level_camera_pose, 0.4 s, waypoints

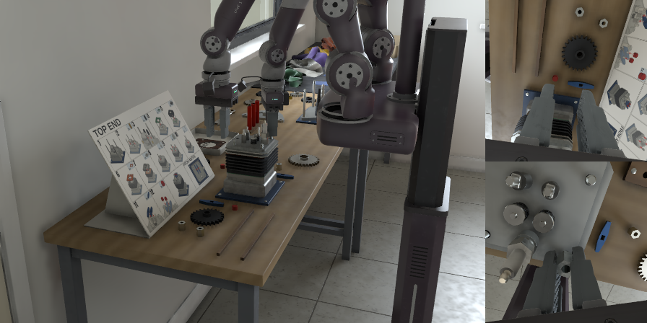R 85 517 1570, 0 100 0, -11 0 99, 16. L -61 449 1352, 1 100 0, -94 1 34, 27. Base. Camera 694, 0 36 93, 100 0 0
R521629642500600500489500599016 L485612588501600500406501534027 B500500500

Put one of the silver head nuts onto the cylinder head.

R521631642500600500499500600000 L483615587501600500400501491027 B501500500
